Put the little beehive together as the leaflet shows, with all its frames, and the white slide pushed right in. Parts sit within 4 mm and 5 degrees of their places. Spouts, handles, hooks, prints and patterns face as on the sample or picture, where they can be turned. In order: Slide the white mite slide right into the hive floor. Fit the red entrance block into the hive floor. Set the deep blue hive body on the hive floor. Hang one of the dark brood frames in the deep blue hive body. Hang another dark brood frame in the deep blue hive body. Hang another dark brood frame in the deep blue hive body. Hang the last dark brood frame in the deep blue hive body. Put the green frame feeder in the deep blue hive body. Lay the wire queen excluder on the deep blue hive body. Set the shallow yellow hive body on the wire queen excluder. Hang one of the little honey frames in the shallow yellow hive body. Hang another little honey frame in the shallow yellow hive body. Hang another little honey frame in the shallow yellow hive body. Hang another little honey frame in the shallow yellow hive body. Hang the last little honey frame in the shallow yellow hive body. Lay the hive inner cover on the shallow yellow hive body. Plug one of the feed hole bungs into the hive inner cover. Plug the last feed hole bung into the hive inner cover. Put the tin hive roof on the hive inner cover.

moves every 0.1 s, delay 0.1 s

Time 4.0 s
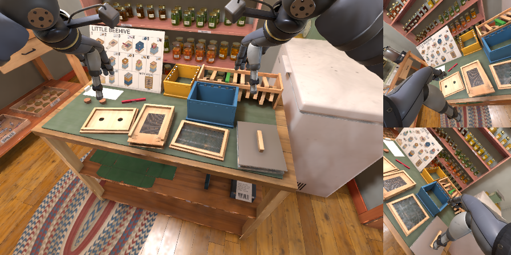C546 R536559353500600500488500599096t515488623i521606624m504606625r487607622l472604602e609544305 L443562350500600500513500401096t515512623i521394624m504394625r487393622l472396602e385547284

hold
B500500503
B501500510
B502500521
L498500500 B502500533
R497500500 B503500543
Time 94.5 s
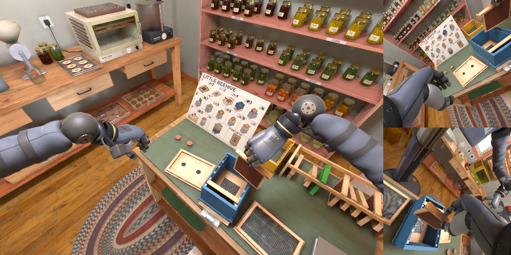C546 R545622327482597519429500430005t515532624i516560626m507545563r490543556l478542550e618592280 L456622337500600500439500421024t515473624i521434625m504434625r488433622l472432609e376571269

R465529497500486500500
R477537498500490500500
R490540499
R498538499500499501500
R501535499
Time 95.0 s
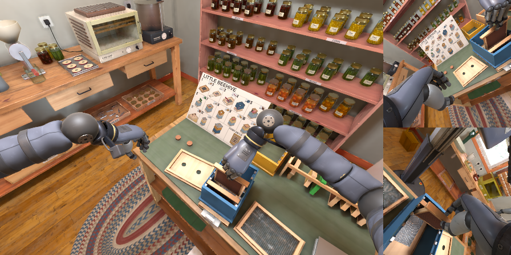C546 R535641326480597515440500420005t515532624i516560626m507545563r490543556l478542550e608601283 L456622336500600500439500421024t515473624i521434625m504434625r488433622l472432609e377571269

R500530499
R500524500
R500514500
hold
hold
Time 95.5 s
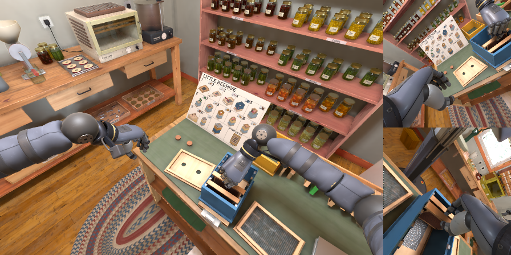C546 R535652326479597515440500420005t515532624i516560626m507545563r490543556l478542550e607604281 L456622336500600500439500421024t515473624i521434625m504434625r488433622l472432609e377571269

hold
hold
hold
hold
R500499500t501513496
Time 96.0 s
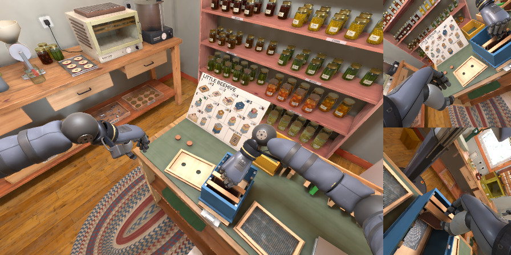C546 R535652326479597515440500420005t515532624i516560626m507545563r490543556l478542550e607604281 L456622336500600500439500421024t515473624i521434625m504434625r488433622l472432609e377571269

R500499500
hold
hold
R499501500501500499500
R498502500503500499500
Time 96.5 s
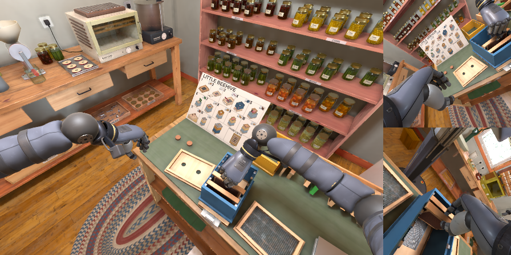C546 R535652326480597516440501420005t515533624i516560626m507545563r490543556l478542550e607604282 L456622336500600500439500421024t515473624i521434625m504434625r488433622l472432609e377571269

R497503499503501499500
R499503499502501499500
R501502498501500500500
R502501498
R501503499499500499500
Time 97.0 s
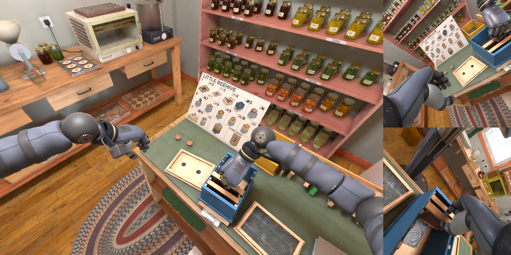C546 R535653326481596519440504420005t515533624i516560626m507545563r490543556l478542550e608605280 L456622336500600500439500421024t515473624i521434625m504434625r488433622l472432609e377571269

R500505500498500498500
R499506501496500500500
R500506502494500503500
R500503501496500503500
hold
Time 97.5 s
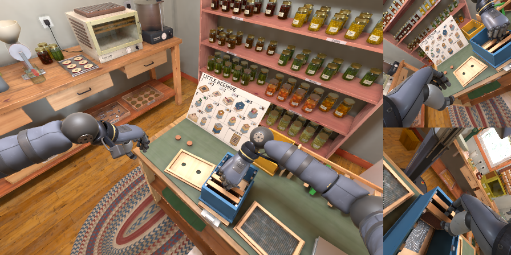C546 R534656326479597513440497420005t515533624i516560626m507545563r490543556l478542550e605606282 L456622336500600500439500421024t515473624i521434625m504434625r488433622l472432609e377571269

R500500500
hold
R500500500499500501500t500509497i501491497
R500499501496499503500t500503499i500497499
R501499501494498505500t500499500i500501500
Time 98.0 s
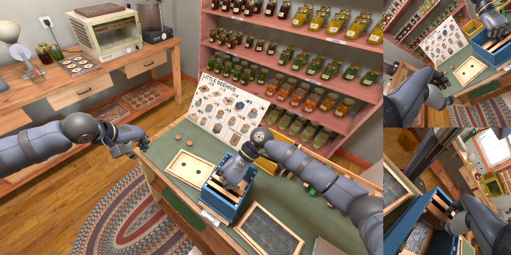C546 R534656326477597510440494420005t515532624i515561626m507545563r490543556l478542550e605606282 L456622337500600500439500421024t515473624i521434625m504434625r488433622l472432609e377571269

Rt500498500i500502500
R500499500t500497500i500503500
hold
hold
R500500500m500500501
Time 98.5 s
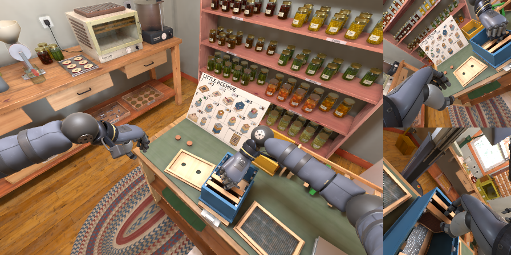C546 R534656326474596507441490420010t515529624i515564626m507545563r490543556l478542550e604606283 L456622337500600500439500421024t515473624i521434625m504434625r488433622l472432609e377571269

hold
R500501500t501501500m500499505r500500503l500498504
Rt500501500r500499504l500499503
Rm499498505r500498507l501498506
Rm499500506r500499504l501499503
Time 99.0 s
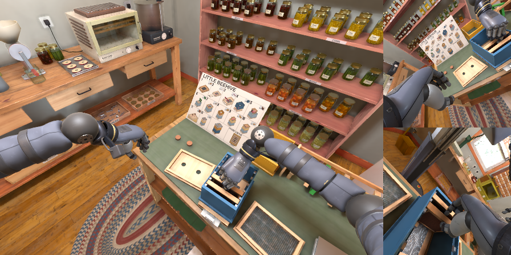C546 R534656326474596507441490420009t515530624i515565626m507543568r490541560l478540554e604606283 L456622336500600500439500421024t515473624i521434625m504434625r488433622l472432609e377571269

Rr500500503
Rr500500502l500500502
R504495500501502498500
R509486499504505496500m500500501
R520481499505510495500r500499501l501500501
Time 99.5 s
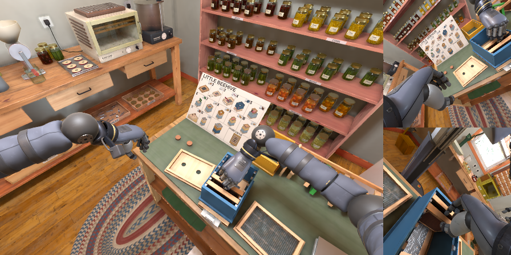C546 R536654326476597508439492421009t515530624i515565626m506543572r490541564l478539558e605606282 L456622336500600500439500421024t515473624i521434625m504434625r488433622l472432609e377571269

R535482500502514496500m500500501r500499501l501500501
R544485501499517498500m500500501r500500501
R547488502498519499500r500500501l500500501
R547490502498519498500
R546492502498518498500
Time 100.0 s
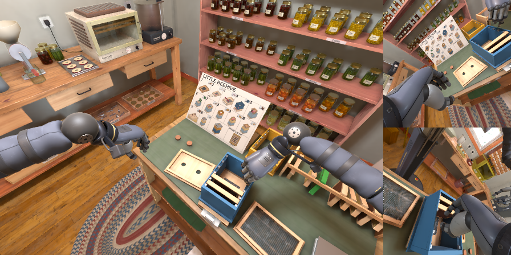C546 R557646327486598515418497442009t515530624i515565626m506543574r490540566l479539559e620595272 L456622336500600500439500421024t515473624i521434625m504434625r488433622l472432609e376571269

R545495501498518499500
R546498502498518499500
R547500502498518498500e516475480
R546501502498518499500
R546502502498519499500
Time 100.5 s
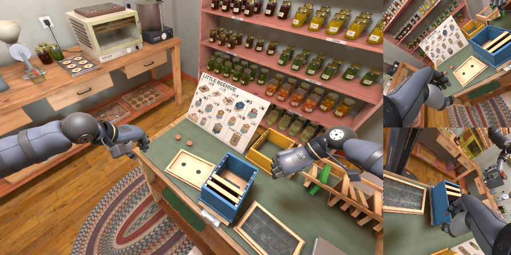C546 R585644329494599515403498477009t515530624i515565626m506543574r490540566l479539560e633578258 L456622336500600500439500421024t515473624i521434625m504434625r488433622l472432609e377571269

R546503502498519499500
R546503502498518499500
R546503502498518499500
R546504502498518499500
R547505503498518500500
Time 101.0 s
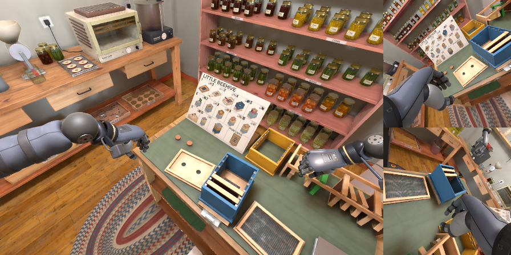C546 R611646330501599512401499513009t515530624i515565626m506543574r490540566l479539560e638564254 L456621337500600500439500421024t515473624i521434625m504434625r488433622l472432609e377571269

R547508502497518500500
R546510502497518500500
R546514502498518500500
R547517503498519500500
R547520503498519500500
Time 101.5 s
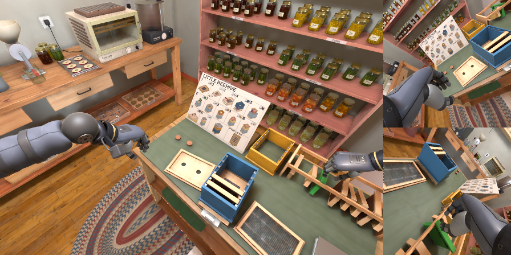C546 R637652331503600506411499546009t515530624i515565626m506543574r490540566l479539560e637570254 L456621337500600500439500421024t515473624i521434625m504434625r488433622l472432609e377571269

R546521503498518500500
R540520502498515500500
R530516501498512500500
R518510501499508500500
R507504501
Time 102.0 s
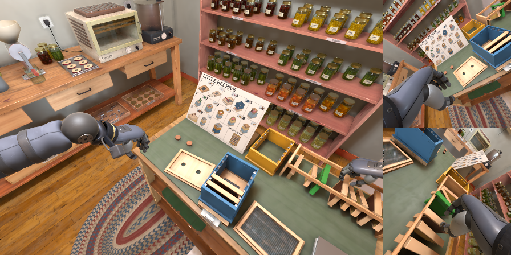C546 R656661332502600502426500568009t515530624i515565626m506543574r490540566l479539560e631582260 L456622336500600500439500421024t515473624i521434625m504434625r488433622l472432609e376571269

hold
hold
hold
R501504500
R501508499500499500500
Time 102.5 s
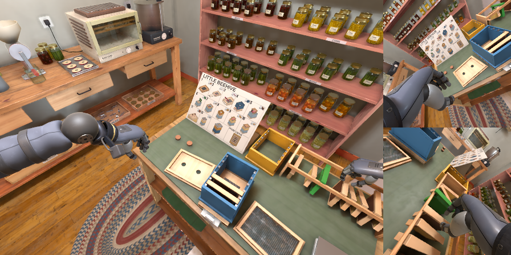C546 R656662332503600503427500568009t515530624i515565626m506543574r490540566l479539560e631583261 L456621337500600500439500421024t515473624i521434625m504434625r488433622l472432609e377571269

R500510499
R501509500500499500500
R500505500
hold
hold
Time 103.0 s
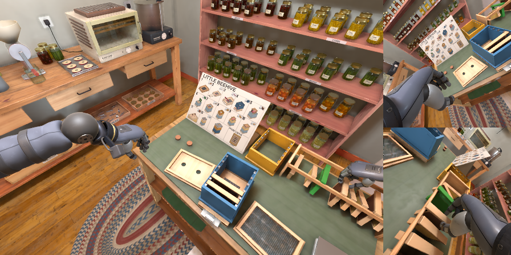C546 R657666332502600502426500567009t515530624i515565626m506543574r490540566l479539560e629586264 L456622336500600500439500421024t515473624i521434625m504434625r488433622l472432609e377571269

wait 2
Rt500505500i500493500
hold
Rt500505500i501493499
Rt500503499i501495498
Rt501508497i502491497m500500498r500500498l500500498
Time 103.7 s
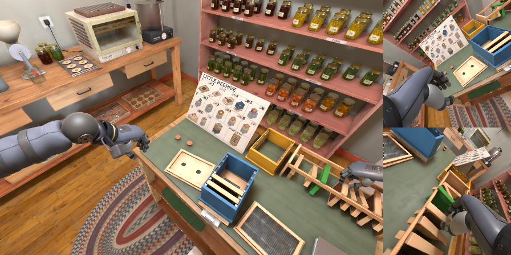C546 R657666332503600503426500567005t515531625i515561626m506543574r490540566l479539560e629586264 L456622336500600500439500421024t515473624i521434625m504434625r488433622l472432609e377571269

Rt501513496i502488496m500500497r500500497
Rm500500497r500500497l501500497
Ri501488496m500500497r500500497
Rm500500497r500500497l501501498
R500499499501500499500m500500497r500500497l501501498e505494498
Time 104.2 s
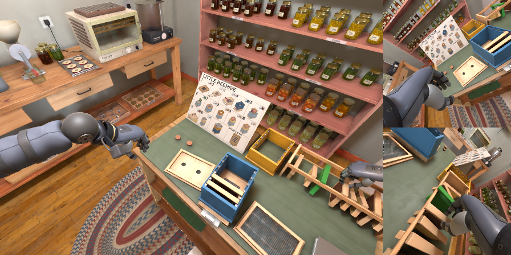C546 R657666332503600502426500567004t515532624i516560626m506544571r490540562l479539557e629586264 L456622336500600500439500421024t515473624i521434625m504434625r488433622l472432609e377571269

R500496498504500496500e511484483
R499493497508500492500t502512496m500500497r500500497l500500498
R497492496510500491500
R496491497510501492500m500500497r500501497l500500498
R497489499506501495500
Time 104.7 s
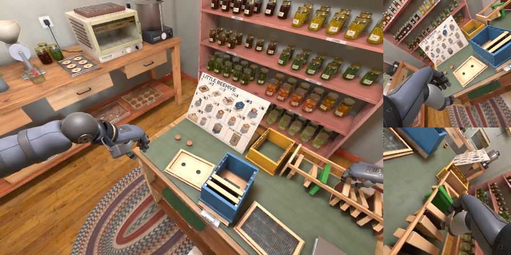C546 R656663332514598514426501567004t515532624i515560626m506544566r490540558l479540553e636574252 L456621337500600500439500421024t515473624i521434625m504434625r488433622l472432609e376571269

R499486501m500501498l500501498
R501478501
R501472500m500501498r499501499
R499471499500499501500e501448521
R497473500e496449526
